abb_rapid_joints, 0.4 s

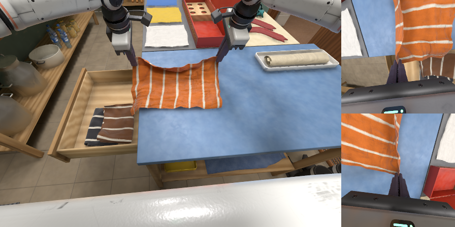R joints 95 37 -95 71 85 -75 -54, 646 -255 892, 30 1 -95, 95 -2 30, 2. L joints 99 16 -103 64 90 -72 -42, 648 100 893, 30 -2 -95, -95 2 -30, 2. Torso joints 293. Base. Head -5 56. Camera 141 -6 1250, 56 -5 -83, -9 -100 0
T_ROB_R: MoveAbsJ [95.3,36.5,-95.1,70.9,85.2,-75.0,-53.5], vmax, fine, tool0;
T_ROB_R: g_MoveTo 2.0;
T_ROB_L: MoveAbsJ [99.2,16.0,-102.6,63.9,90.2,-72.5,-42.5], vmax, fine, tool0;
T_ROB_L: g_MoveTo 2.0;
Set_torso [293.3];
Set_base [0.0,0.0,0.0];
Set_head [-5.0,56.0];

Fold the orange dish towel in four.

T_ROB_R: MoveAbsJ [96.7,39.2,-95.4,78.3,83.5,-77.2,-46.6], vmax, fine, tool0;
T_ROB_R: g_MoveTo 2.4;
T_ROB_L: MoveAbsJ [100.7,19.5,-102.7,70.4,89.5,-73.0,-41.3], vmax, fine, tool0;
T_ROB_L: g_MoveTo 1.8;
